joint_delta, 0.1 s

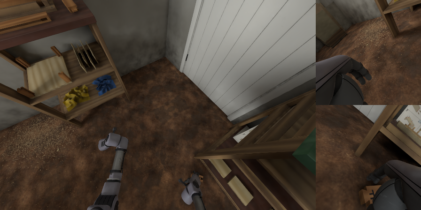R joints -32 0 72 117 33 -72, 92 -274 42, 0 0 -100, 58 -82 0, 96, tips 15 -12 123, 25 101 126, 5 107 125, -11 40 66, -27 37 60. L joints -7 1 84 -36 -84 104, 337 386 232, 0 0 -100, 12 -99 0, 66, tips 15 -6 124, 24 -87 125, 5 -87 125, -11 -40 66, -27 -38 59. Torso joints 14. Base. Head 0 63. Camera 227 0 1108, 46 0 -89, 0 -100 0

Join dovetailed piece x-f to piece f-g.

R497502500500499502500t500500500i501505498m500500500r500500500l500500500 L496498502498501501501t500500500i500500500m500500500r500500499l500500500 B474490545 E500500
